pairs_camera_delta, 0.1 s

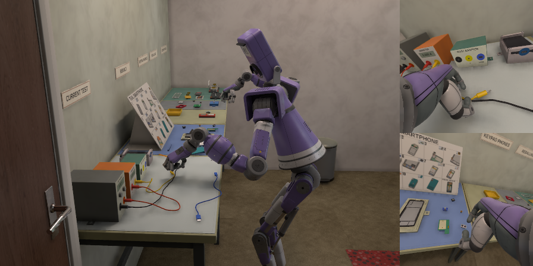R 178 -195 2542, -14 99 4, -85 -14 51, 12, tips 17 28 107, 17 66 108, 6 43 74, -10 40 66. L -120 176 1828, -10 83 54, 93 -13 36, 12, tips 18 -28 107, 18 -67 108, 6 -44 74, -10 -40 66. Base. Camera 1667, -2 -96 -29

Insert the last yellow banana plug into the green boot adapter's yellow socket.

R: grip=-1 thumb thumb_x=+0 thumb_y=+0 thumb_z=-1 index index_x=+0 index_y=+0 index_z=+0 middle middle_x=+0 middle_y=+0 middle_z=+0 ring ring_x=+0 ring_y=+0 ring_z=+0 | L: position x=-4 y=+2 z=+7 rotation rx=+0.0 ry=-0.2 rz=-0.1 grip=-1 thumb thumb_x=+0 thumb_y=+0 thumb_z=+0 index index_x=+0 index_y=+1 index_z=+0 middle middle_x=+0 middle_y=+0 middle_z=+0 ring ring_x=+0 ring_y=+0 ring_z=+0 | base forward=+0 left=+0 turn_left=+0.0
